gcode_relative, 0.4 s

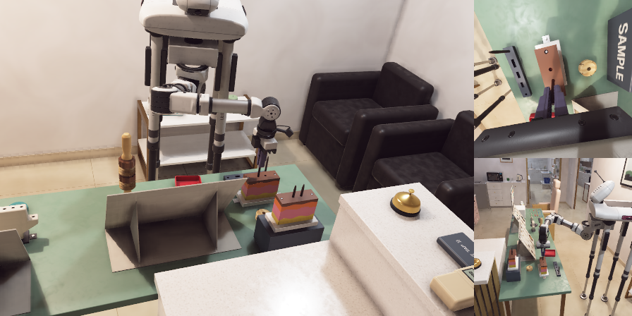R 629 258 168, 0 0 -100, 96 27 0, 7. Base. Camera 1952 -63 1061, -82 14 -55, 9 99 12

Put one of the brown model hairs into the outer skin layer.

G91 G1 X0.1 Y0.1 Z-34.9 A0.0 B0.0 C0.0 S0.3
